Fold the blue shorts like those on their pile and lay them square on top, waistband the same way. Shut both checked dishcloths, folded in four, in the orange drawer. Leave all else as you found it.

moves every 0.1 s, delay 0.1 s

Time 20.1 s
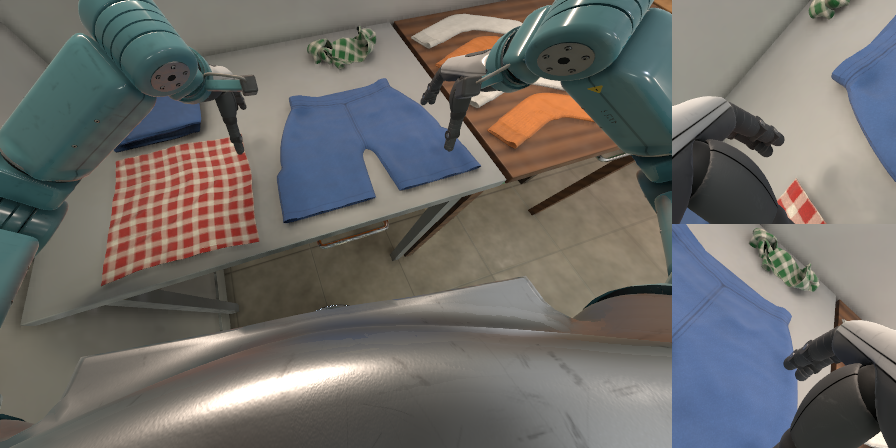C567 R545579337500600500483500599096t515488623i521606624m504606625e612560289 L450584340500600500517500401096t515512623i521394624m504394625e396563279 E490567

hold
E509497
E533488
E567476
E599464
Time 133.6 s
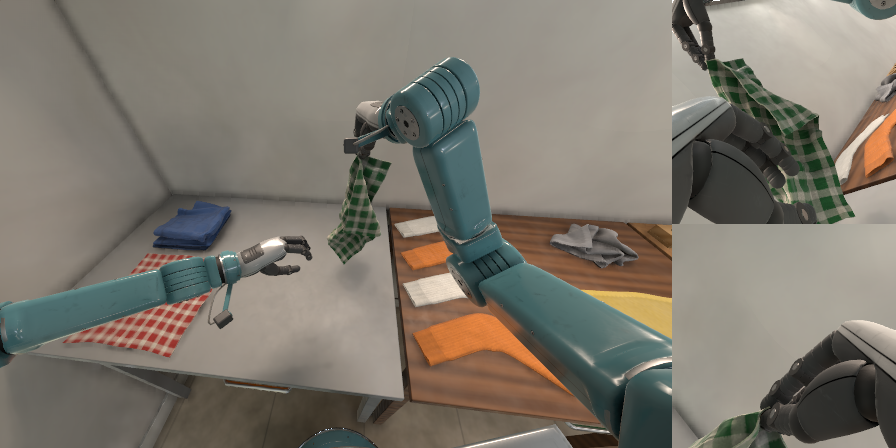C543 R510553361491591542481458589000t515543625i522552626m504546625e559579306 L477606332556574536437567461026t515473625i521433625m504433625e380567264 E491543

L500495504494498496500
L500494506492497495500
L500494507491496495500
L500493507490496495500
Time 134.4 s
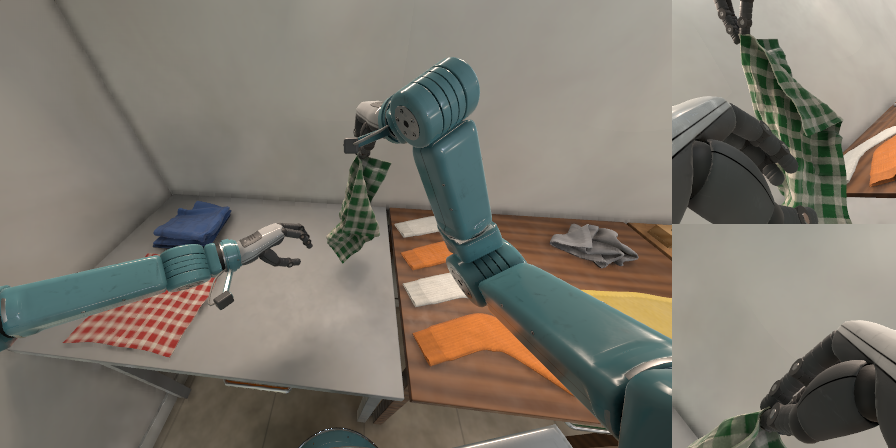C543 R510553361491591542481458589000t515543625i522552626m504546625e559579306 L477601336564573522451562439032t515476625i521430625m504430625e381562267 E491543

L501492508487495493500
L502492508486495493500
L503492508486495492500
L504492509486494492500
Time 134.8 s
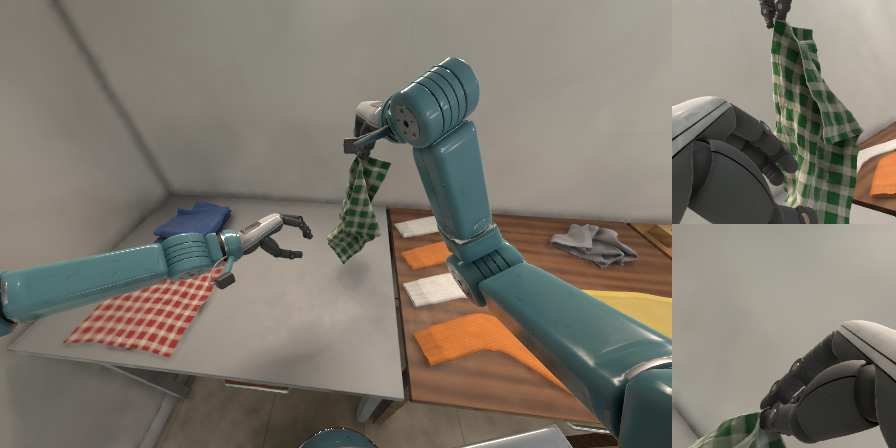C543 R510553361491591542481458589000t515543625i522552626m504546625e559579306 L478597339571570513462553424032t515476625i521430625m504430625e382559271 E491543

L505493508485494492500
L506494508485494492500
L508494507486495492500
L509495506488494491500
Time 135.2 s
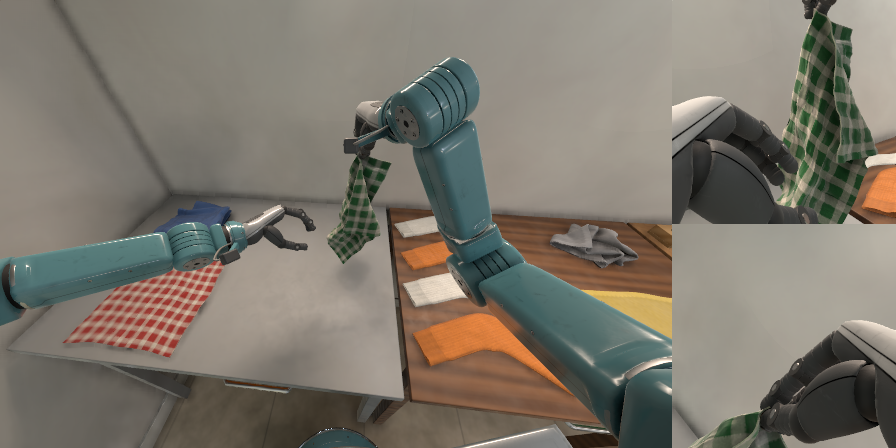C543 R510553361491591542481458589000t515543625i522552626m504546625e559579306 L481594342578562505475538411032t515476625i521430625m504430625e384557273 E491543

L510496506490494490500
L510497505492494490500
L511497505493494491500
L512498504493494491500
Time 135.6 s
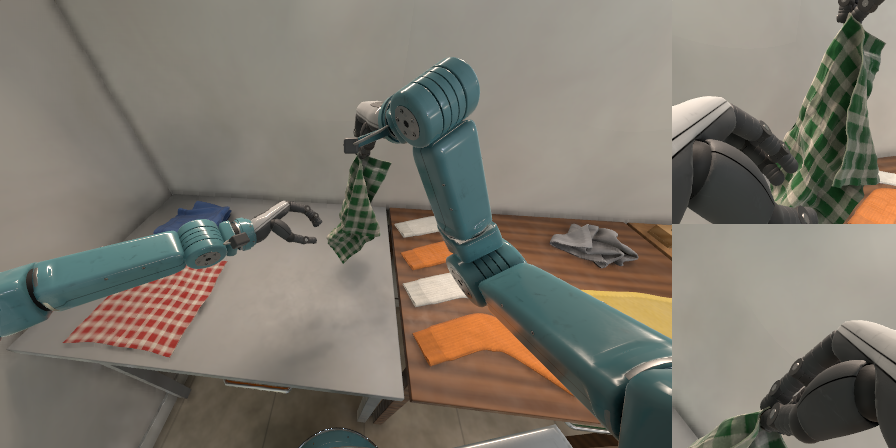C543 R510553361491591542481458589000t515543625i522552626m504546625e559579306 L485592344586552503487528405032t515476625i521430625m504430625e388568272 E491543

L512498504493494491500
L512499503493494491500
L511499503493494492500
L511499503494495493500
